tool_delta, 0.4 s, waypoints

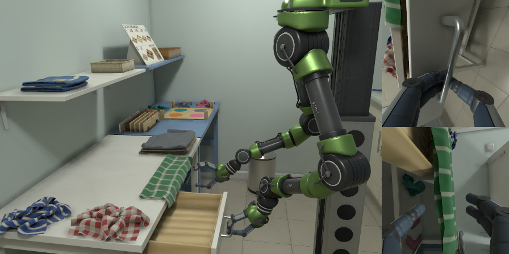R 13 656 1439, -99 7 -11, -7 -100 -1, 69, tips 0 -44 145, 12 42 147, -12 42 147. L 127 731 1109, -86 52 2, 52 86 -1, 0, tips 0 6 144, 12 0 143, -12 -3 144. Base. Camera 1451, -1 28 96, 100 3 0

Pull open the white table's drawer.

R501501500501500500501t500499500i500500500m500500500 L495504484499500500500t500478487i500512493m500514493 B500500500
